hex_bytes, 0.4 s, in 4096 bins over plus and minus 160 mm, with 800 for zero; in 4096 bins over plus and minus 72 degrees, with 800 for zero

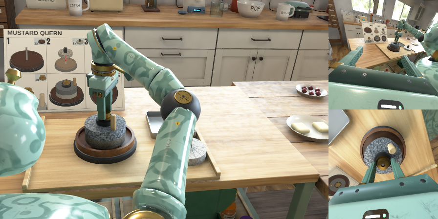R -143 466 870, 0 100 0, -20 0 -98, 42. L -547 324 387, 38 7 92, 92 4 -38, 110. Base. Camera 1457, 3 46 89, 100 -6 0

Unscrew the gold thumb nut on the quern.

7FE7FF8057FC7FFD029DF800800800800800800000800800800
